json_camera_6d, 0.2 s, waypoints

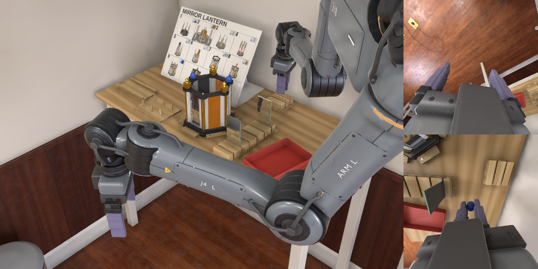R 281 -161 1546, 2 78 62, 50 -55 68, 19. L -164 164 929, 3 81 58, 5 -59 81, 94. Base. Camera 917, -3 -81 -58
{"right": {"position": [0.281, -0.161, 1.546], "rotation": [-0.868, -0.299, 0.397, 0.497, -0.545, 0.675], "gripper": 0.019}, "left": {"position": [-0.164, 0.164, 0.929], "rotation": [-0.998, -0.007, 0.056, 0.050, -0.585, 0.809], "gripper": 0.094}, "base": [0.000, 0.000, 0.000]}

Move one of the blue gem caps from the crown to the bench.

{"right": {"position": [0.315, -0.134, 1.573], "rotation": [-0.805, -0.332, 0.492, 0.593, -0.485, 0.643], "gripper": 0.000}, "left": {"position": [-0.164, 0.164, 0.929], "rotation": [-0.998, -0.007, 0.056, 0.050, -0.585, 0.810], "gripper": 0.094}, "base": [0.000, 0.000, 0.000]}
